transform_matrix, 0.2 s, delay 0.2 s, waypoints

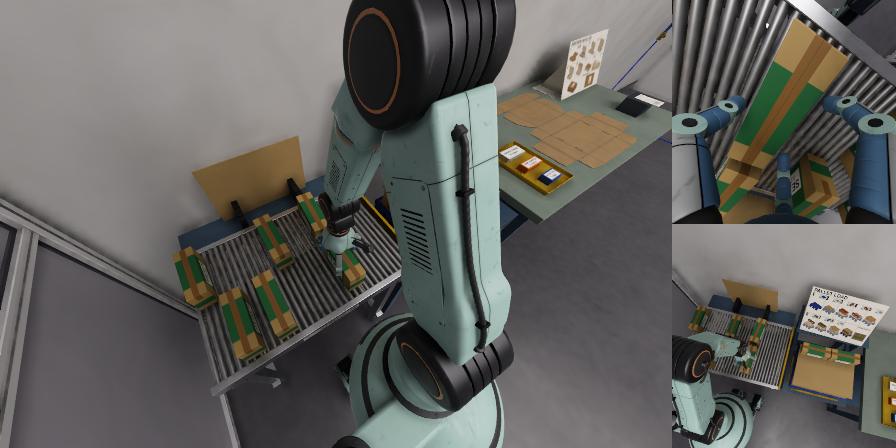R 319 -10 95, 0 0 -100, 0 100 0, 97, tips 0 -56 147, 49 28 147, -49 28 146. Base. Head -31 55. Camera 32 173 748, 49 -30 -82, -52 -85 0
matrix: -1.000 -0.001 0.001 0.319 -0.001 1.000 -0.001 -0.010 -0.001 -0.001 -1.000 0.095; gripper: 0.097; thumb: 0.000 -0.056 0.147; index: 0.049 0.028 0.147; middle: -0.049 0.028 0.146
base: 0.000 0.000 0.000
head: -0.546 0.959

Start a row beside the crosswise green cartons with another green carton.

matrix: -1.000 0.014 0.004 0.319 0.014 1.000 -0.001 -0.010 -0.004 -0.001 -1.000 0.071; gripper: 0.070; thumb: 0.000 -0.045 0.146; index: 0.036 0.021 0.147; middle: -0.036 0.020 0.147
head: -0.546 0.953
